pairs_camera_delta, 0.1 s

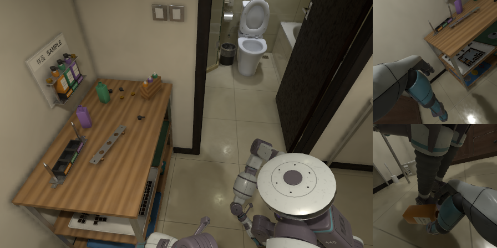R 514 760 1546, 75 53 40, -6 65 -76, 70, tips 22 12 153, 34 103 155, 9 103 155. L -77 441 769, 0 71 71, 95 22 -21, 119, tips 21 14 152, 30 -130 154, 6 -130 154. Base. Camera 1761, 1 -71 -70

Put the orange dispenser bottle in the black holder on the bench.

R: position x=+18 y=+10 z=+8 rotation rx=+0.3 ry=+0.7 rz=-0.6 grip=+1 thumb thumb_x=+0 thumb_y=+0 thumb_z=+0 index index_x=+0 index_y=+0 index_z=+0 middle middle_x=+0 middle_y=+0 middle_z=+0 | L: position x=+0 y=+0 z=+0 rotation rx=-0.1 ry=+0.1 rz=-0.1 | base forward=+0 left=+0 turn_left=+0.0
